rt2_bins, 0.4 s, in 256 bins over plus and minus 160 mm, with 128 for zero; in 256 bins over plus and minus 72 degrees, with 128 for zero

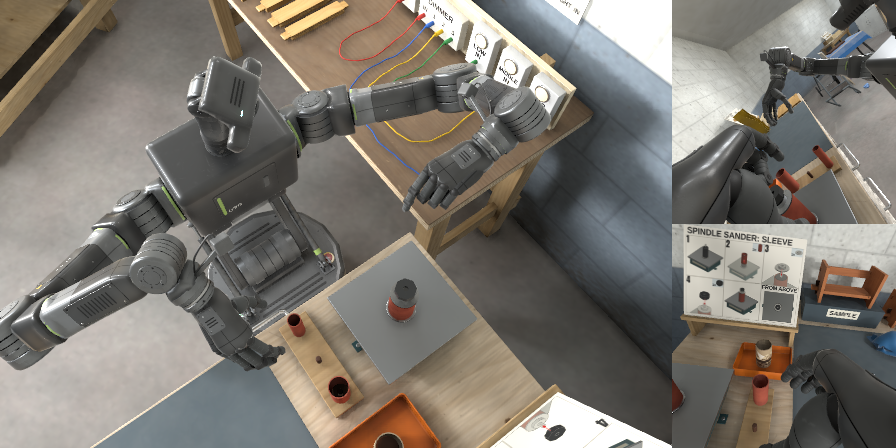R 455 -122 254, 12 48 -87, 97 -24 0, 74, tips 15 2 125, 21 91 126, 4 91 126, -13 92 121, -28 93 108. L 423 238 278, 0 -45 -89, 0 89 -45, 47, tips 15 -4 124, 15 -89 126, 6 -43 74, -10 -41 66, -21 -39 60. Base. Camera 717 -112 1099, -38 21 -90, 57 82 -5

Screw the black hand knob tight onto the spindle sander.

1 128 128 128 128 128 128 58 128 128 128 128 128 128 128 128 128 128 128 128 128 128 128 128 128 128 128 128 128 130 128 128 128 128 128 128 128 128 128 128 128 128 128 128 128 128 128 128
